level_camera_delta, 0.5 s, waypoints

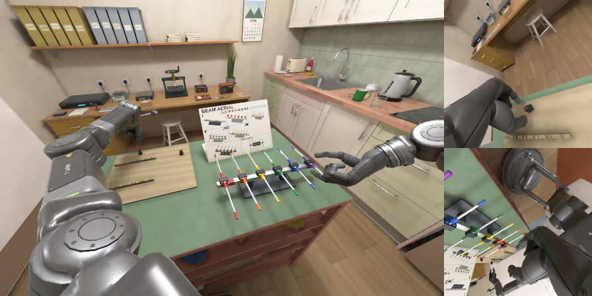R 284 317 327, -76 21 62, -29 75 -60, 22, tips 15 21 124, 15 72 125, 6 44 75, -10 40 66, -22 40 60. L -462 459 666, -6 98 -17, 57 -11 -81, 17, tips 15 -24 125, 15 -69 126, 6 -44 74, -10 -40 67, -21 -39 60. Base. Head 38 36. Camera 556, -1 61 79, 100 2 0

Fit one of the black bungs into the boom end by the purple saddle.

R488536519487504536500t500500500i500500500m500500500r500500500l500500500 L481528506509495508501t500500500i500500500m500500500r500500500l500500500 B500500500
